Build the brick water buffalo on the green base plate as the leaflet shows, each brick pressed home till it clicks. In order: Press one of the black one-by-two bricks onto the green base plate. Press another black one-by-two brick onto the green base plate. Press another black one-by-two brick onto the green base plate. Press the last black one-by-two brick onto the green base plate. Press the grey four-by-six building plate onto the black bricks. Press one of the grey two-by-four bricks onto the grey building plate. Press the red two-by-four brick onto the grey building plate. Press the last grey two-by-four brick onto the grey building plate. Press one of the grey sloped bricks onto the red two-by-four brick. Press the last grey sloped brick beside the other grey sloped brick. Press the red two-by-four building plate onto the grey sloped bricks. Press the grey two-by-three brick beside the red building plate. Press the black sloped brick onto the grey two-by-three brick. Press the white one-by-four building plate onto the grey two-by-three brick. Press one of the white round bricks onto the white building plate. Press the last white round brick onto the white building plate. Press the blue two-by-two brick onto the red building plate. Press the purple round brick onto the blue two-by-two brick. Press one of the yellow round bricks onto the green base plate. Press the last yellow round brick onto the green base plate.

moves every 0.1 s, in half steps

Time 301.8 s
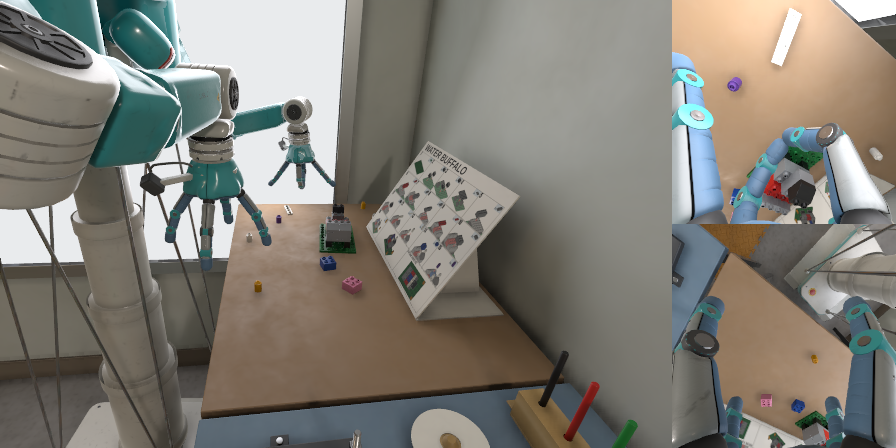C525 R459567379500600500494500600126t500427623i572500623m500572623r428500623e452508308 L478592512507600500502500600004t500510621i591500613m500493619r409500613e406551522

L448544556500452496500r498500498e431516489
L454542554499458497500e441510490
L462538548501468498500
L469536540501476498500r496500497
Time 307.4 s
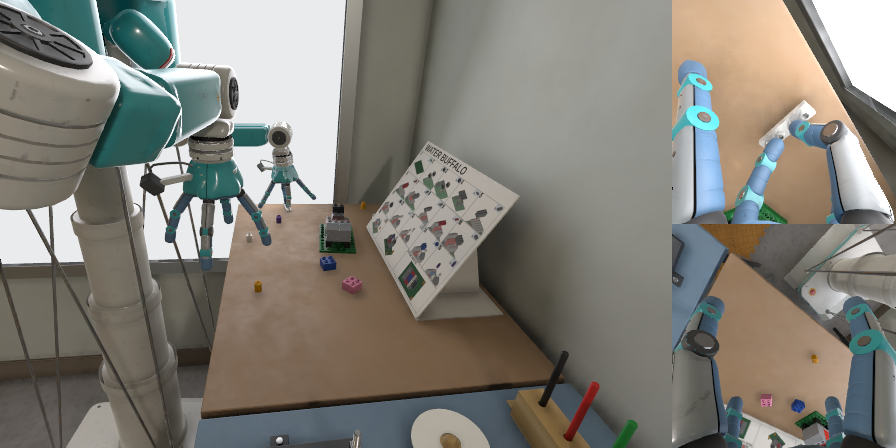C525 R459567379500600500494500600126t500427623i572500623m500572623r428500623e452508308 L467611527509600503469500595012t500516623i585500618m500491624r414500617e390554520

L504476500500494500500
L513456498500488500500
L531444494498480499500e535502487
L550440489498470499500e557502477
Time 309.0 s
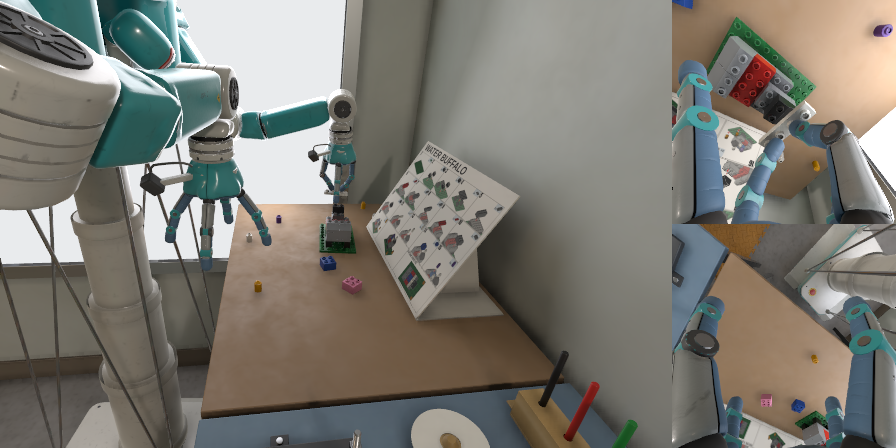C525 R459567379500600500494500600126t500427623i572500623m500572623r428500623e452508308 L506583489501599511400501504012t500516623i585500618m500491624r414500617e434543486

L518522469498484499500e516490495
L509524484500490500500e508496507
L502516497
hold
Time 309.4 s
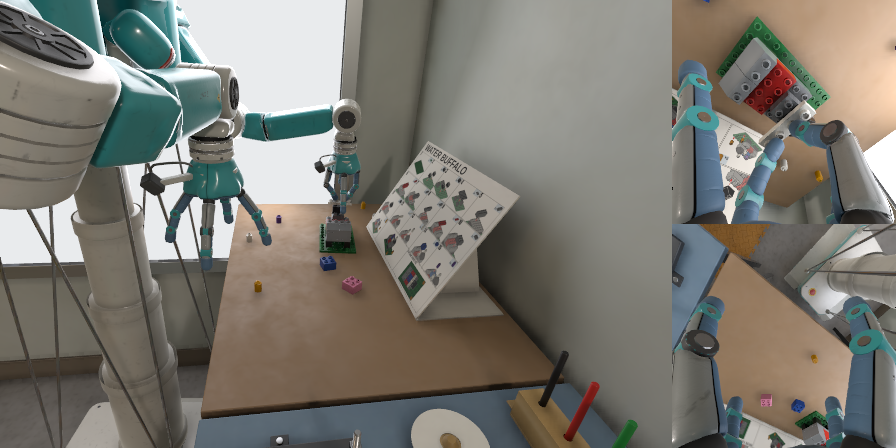C525 R459567379500600500494500600126t500427623i572500623m500572623r428500623e452508308 L508587486501599511400501497012t500516623i585500618m500491624r414500617e436541485

L498496499498500499500
hold
L498498499
L497504496503500499500
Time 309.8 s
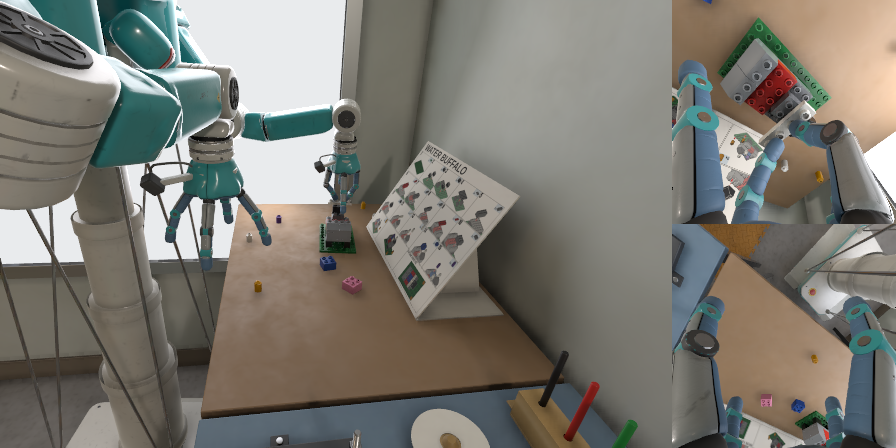C525 R459567379500600500494500600126t500427623i572500623m500572623r428500623e452508308 L508587485501599510400501497012t500516623i585500618m500491624r414500617e436542485

L497510494504498500500
L496514495
L497514498
L497514501
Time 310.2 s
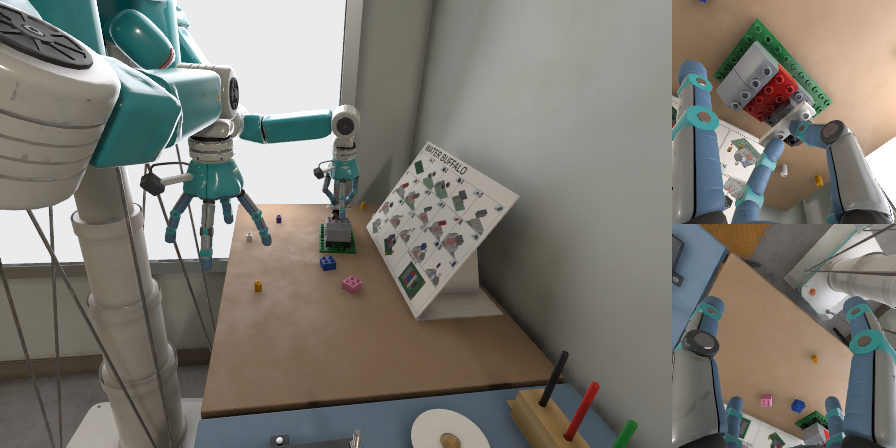C525 R459567379500600500494500600126t500427623i572500623m500572623r428500623e452508308 L508591485501599512400501496012t500516623i585500618m500491624r414500617e435542485

L498512499
L499508502
L497502505
L500502504
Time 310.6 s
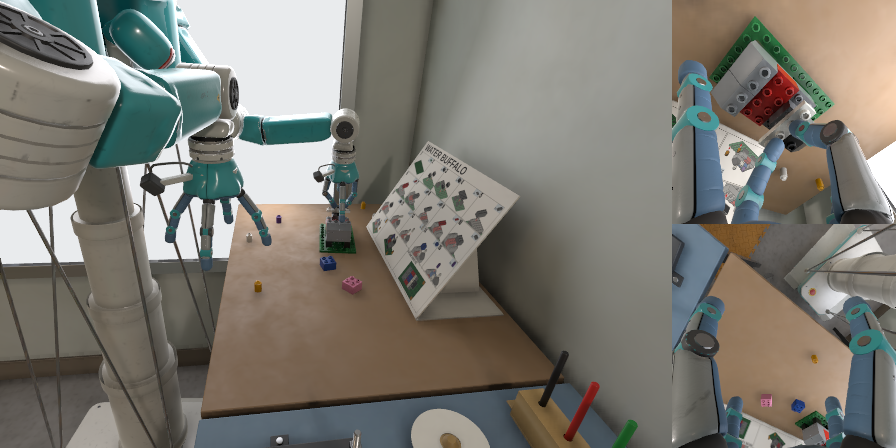C525 R459567379500600500494500600126t500427623i572500623m500572623r428500623e452508308 L508593485501599512400501496012t500516623i585500618m500491624r414500617e435542485

L499506502
L497504501
L496502500
L500500500
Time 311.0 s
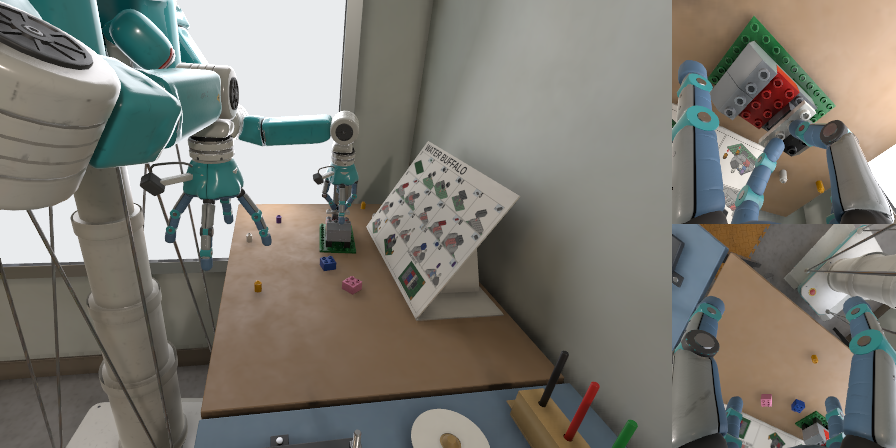C525 R459567379500600500494500600126t500427623i572500623m500572623r428500623e452508308 L508594485501599512400501496012t500516623i585500618m500491624r414500617e435542485

L503500499
L501504498
L498508499
L498514499
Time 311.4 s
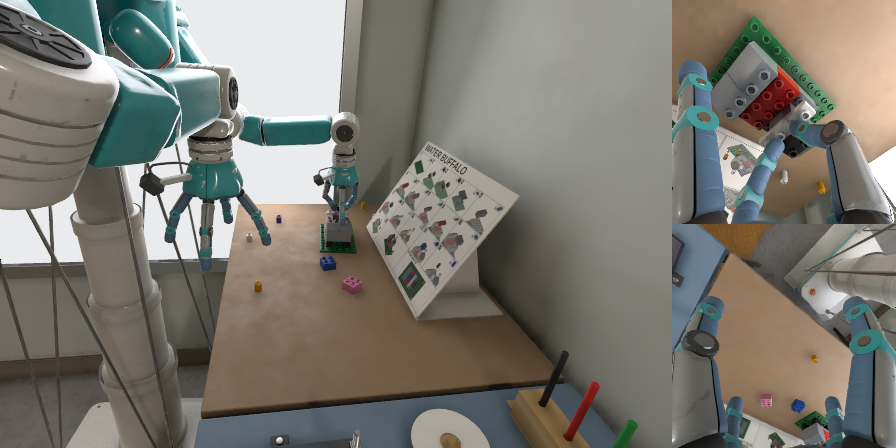C525 R459567379500600500494500600126t500427623i572500623m500572623r428500623e452508308 L508595485501599512400501496012t500516623i585500618m500491624r414500617e436542485

L498518499500500504500
L498518499499500506500
L498520499
L497518498500500496500
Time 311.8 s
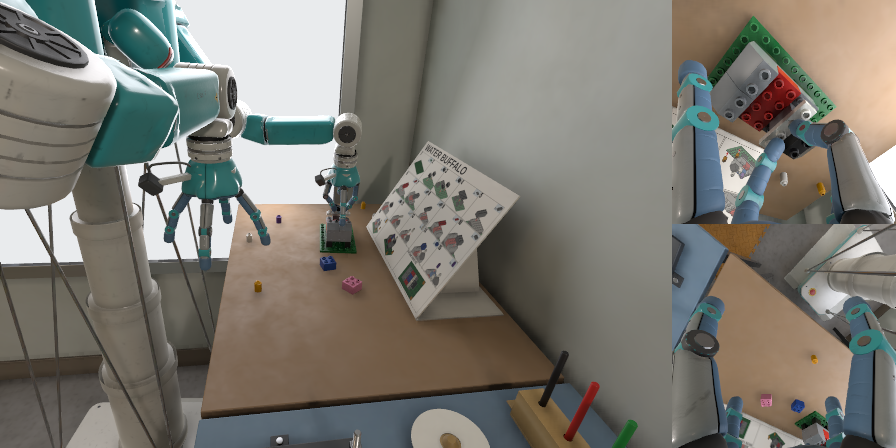C525 R459567379500600500494500600126t500427623i572500623m500572623r428500623e452508308 L508595485499599512400499496012t500517623i585500618m500492623r414500617e437541485

L494518499501502487500
hold
hold
L498514499498500503500
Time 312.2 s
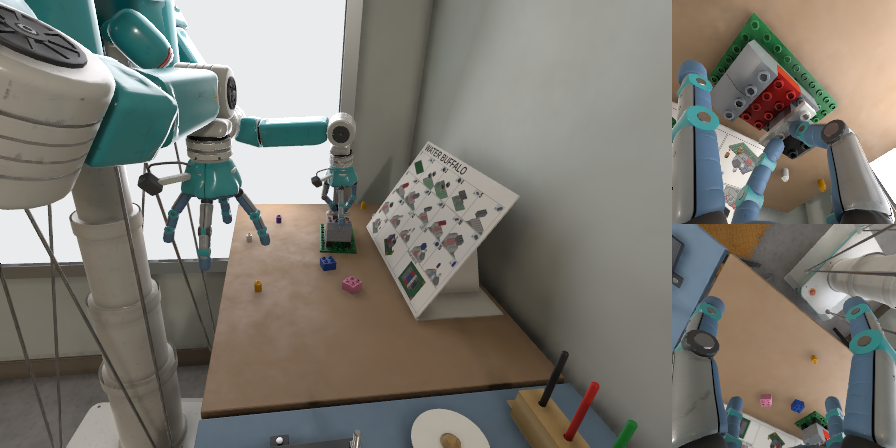C525 R458567379500600500494500600126t500427623i572500623m500572623r428500623e452508308 L508595485504599513400505497012t500516623i585500618m500491624r414500617e434543485

L498506499499500506500
L498502499499500506500
L498498499
hold
hold
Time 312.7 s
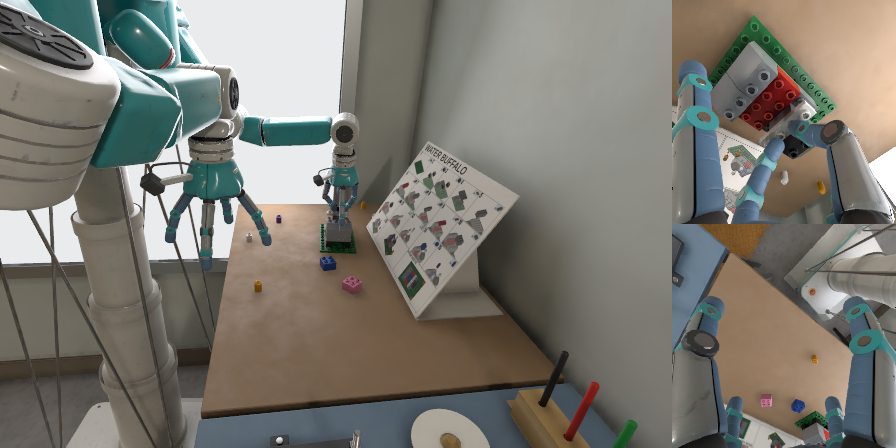C525 R459567379500600500494500600126t500427623i572500623m500572623r428500623e452508308 L508595485501599512400501497012t500516623i585500618m500491624r414500617e435542485

L498496499m500521486r501500500
L498494499t500489494i503500498m500514490r498500498
Lt500497498i504500497m500501497r495500496
L498494499t500503499i509500493m500491499r491500493
